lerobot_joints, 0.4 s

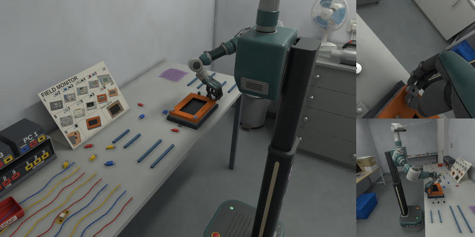R joints 56 55 -86 99 84 -102 -152, 360 -273 869, 0 1 -100, -95 -31 0, 14, tips 16 33 124, 24 61 125, 6 63 125, -10 41 58, -21 40 53. Torso joints 801. Base. Camera -233 1048 1715, 44 -70 -57, -85 -52 -2
{"j1.pos": 56.2, "j2.pos": 54.8, "j3.pos": -86.2, "j4.pos": 98.6, "j5.pos": 84.0, "j6.pos": -102.1, "j7.pos": -151.8, "grip.pos": 14, "thumb_x.pos": 16.1, "thumb_y.pos": 33.3, "thumb_z.pos": 124.2, "index_x.pos": 23.8, "index_y.pos": 61.4, "index_z.pos": 125.0, "middle_x.pos": 5.7, "middle_y.pos": 63.0, "middle_z.pos": 124.8, "ring_x.pos": -9.6, "ring_y.pos": 41.0, "ring_z.pos": 58.1, "little_x.pos": -21.1, "little_y.pos": 39.8, "little_z.pos": 52.8, "t1.pos": 801.1, "forward.pos": 0.0, "left.pos": 0.0, "turn_left.pos": 0.0}

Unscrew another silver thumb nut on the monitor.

{"j1.pos": 56.8, "j2.pos": 56.8, "j3.pos": -86.3, "j4.pos": 95.3, "j5.pos": 92.5, "j6.pos": -96.8, "j7.pos": -141.5, "grip.pos": 21, "thumb_x.pos": 16.1, "thumb_y.pos": 30.1, "thumb_z.pos": 124.5, "index_x.pos": 24.0, "index_y.pos": 65.1, "index_z.pos": 125.0, "middle_x.pos": 5.7, "middle_y.pos": 66.6, "middle_z.pos": 125.1, "ring_x.pos": -9.7, "ring_y.pos": 40.8, "ring_z.pos": 58.2, "little_x.pos": -21.1, "little_y.pos": 39.8, "little_z.pos": 53.8, "t1.pos": 801.5, "forward.pos": -0.1, "left.pos": -0.1, "turn_left.pos": 0.0}
